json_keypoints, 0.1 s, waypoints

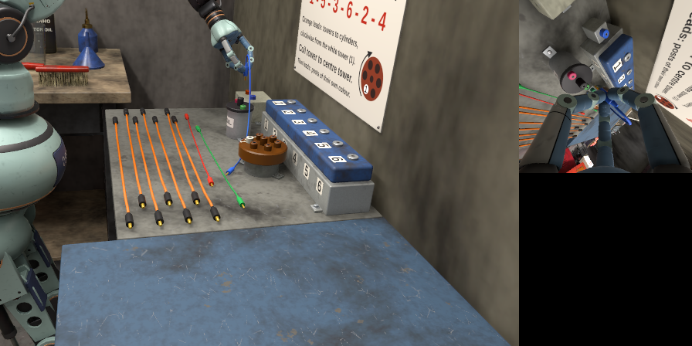R 606 202 196, 40 -59 -70, 30 -64 71, 6, tips 0 -8 144, 12 5 145, -11 4 145. Base. Camera 192 -1217 552, 30 86 -42, 95 -29 8
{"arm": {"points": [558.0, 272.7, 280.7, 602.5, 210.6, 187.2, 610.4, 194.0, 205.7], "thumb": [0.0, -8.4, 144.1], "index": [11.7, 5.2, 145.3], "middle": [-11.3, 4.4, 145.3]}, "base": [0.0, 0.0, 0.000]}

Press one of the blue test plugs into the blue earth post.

{"arm": {"points": [532.5, 264.1, 266.2, 575.1, 198.6, 174.6, 580.6, 185.5, 188.7], "thumb": [0.0, -6.2, 143.0], "index": [4.7, 2.2, 141.3], "middle": [-2.6, 2.9, 141.3]}, "base": [-0.3, 0.4, 0.000]}
